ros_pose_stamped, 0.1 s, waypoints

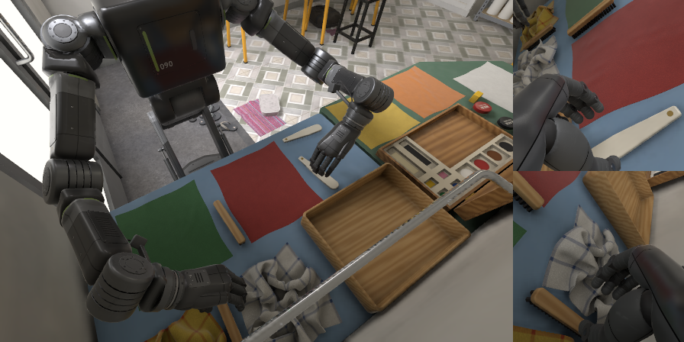R 646 -183 92, 34 -1 -94, 4 100 0, 40, tips 15 19 124, 21 75 125, 4 74 125, -12 75 122, -27 77 109. L 470 247 72, -1 0 -100, -15 99 0, 55, tips 15 -12 124, 21 -82 125, 4 -82 125, -12 -83 122, -28 -84 109. Base. Camera 754 -146 663, -50 28 -82, 52 86 -2
right_pose: {position: {x: 0.6463, y: -0.1829, z: 0.0916}, orientation: {x: 0.022, y: 0.985, z: -0.003, w: 0.172}}
right_gripper: {position: 0.0402}
right_thumb: {thumb_x: 0.0152, thumb_y: 0.0192, thumb_z: 0.1241}
right_index: {index_x: 0.0210, index_y: 0.0745, index_z: 0.1254}
right_middle: {middle_x: 0.0041, middle_y: 0.0744, middle_z: 0.1249}
right_ring: {ring_x: -0.0124, ring_y: 0.0751, ring_z: 0.1218}
right_little: {little_x: -0.0274, little_y: 0.0769, little_z: 0.1092}
left_pose: {position: {x: 0.4696, y: 0.2472, z: 0.0722}, orientation: {x: 0.075, y: -0.997, z: -0.001, w: 0.004}}
left_gripper: {position: 0.0552}
left_thumb: {thumb_x: 0.0148, thumb_y: -0.0120, thumb_z: 0.1241}
left_index: {index_x: 0.0210, index_y: -0.0822, index_z: 0.1254}
left_middle: {middle_x: 0.0041, middle_y: -0.0821, middle_z: 0.1254}
left_ring: {ring_x: -0.0124, ring_y: -0.0829, ring_z: 0.1216}
left_little: {little_x: -0.0278, little_y: -0.0841, little_z: 0.1093}
base: {forward: 0.0000, left: 0.0000, turn_left: 0.000}

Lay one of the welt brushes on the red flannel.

right_pose: {position: {x: 0.6551, y: -0.1852, z: 0.0777}, orientation: {x: 0.025, y: 0.985, z: -0.005, w: 0.171}}
right_thumb: {thumb_x: 0.0153, thumb_y: 0.0189, thumb_z: 0.1242}
right_index: {index_x: 0.0209, index_y: 0.0743, index_z: 0.1246}
right_middle: {middle_x: 0.0041, middle_y: 0.0752, middle_z: 0.1254}
right_ring: {ring_x: -0.0124, ring_y: 0.0745, ring_z: 0.1217}
right_little: {little_x: -0.0273, little_y: 0.0768, little_z: 0.1092}
left_pose: {position: {x: 0.4706, y: 0.2464, z: 0.0592}, orientation: {x: 0.080, y: -0.997, z: -0.002, w: 0.004}}
left_gripper: {position: 0.0546}
left_thumb: {thumb_x: 0.0147, thumb_y: -0.0119, thumb_z: 0.1241}
left_index: {index_x: 0.0209, index_y: -0.0823, index_z: 0.1256}
left_middle: {middle_x: 0.0041, middle_y: -0.0819, middle_z: 0.1253}
left_ring: {ring_x: -0.0124, ring_y: -0.0827, ring_z: 0.1216}
left_little: {little_x: -0.0279, little_y: -0.0848, little_z: 0.1093}
base: {forward: -0.0002, left: -0.0006, turn_left: 0.000}
